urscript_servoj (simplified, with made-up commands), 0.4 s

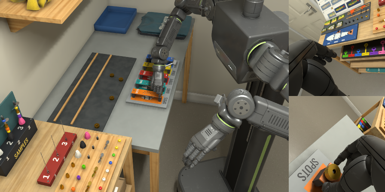R joints 7 74 -54 115 79 -27 -44, 308 -251 885, 0 -2 -100, 37 93 -2, 22, tips 13 16 104, 13 63 105, 5 37 62, -9 34 54, -18 33 50. L joints 116 104 -101 136 -109 77 -137, 381 390 1206, 0 0 -100, -99 -17 0, 81, tips 13 10 103, 18 -89 104, 3 -90 105, -11 -90 102, -24 -88 86. Torso joints 874. Base. Camera 668 915 1963, -17 -72 -67, -97 25 -2
right: servoj([0.1146, 1.2941, -0.9389, 2.0134, 1.3754, -0.4795, -0.7758])
right: rq_move(187)
right: set_thumb([0.013, 0.016, 0.104])
right: set_index([0.013, 0.063, 0.105])
right: set_middle([0.005, 0.037, 0.062])
right: set_ring([-0.009, 0.034, 0.054])
right: set_little([-0.018, 0.033, 0.050])
left: servoj([2.0264, 1.8136, -1.7664, 2.3713, -1.9044, 1.3414, -2.3938])
left: rq_move(0)
left: set_thumb([0.013, 0.010, 0.103])
left: set_index([0.018, -0.089, 0.104])
left: set_middle([0.003, -0.090, 0.105])
left: set_ring([-0.011, -0.090, 0.102])
left: set_little([-0.024, -0.088, 0.086])
set_torso([0.874])
set_base([0.000, 0.000, 0.0000])

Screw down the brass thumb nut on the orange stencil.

right: servoj([0.3564, 1.1223, -0.9857, 1.8173, 1.6870, -1.1029, -1.6454])
right: rq_move(215)
right: set_thumb([0.013, 0.023, 0.104])
right: set_index([0.013, 0.058, 0.105])
right: set_ring([-0.009, 0.034, 0.055])
right: set_little([-0.018, 0.033, 0.049])
set_base([0.000, 0.000, 0.0001])
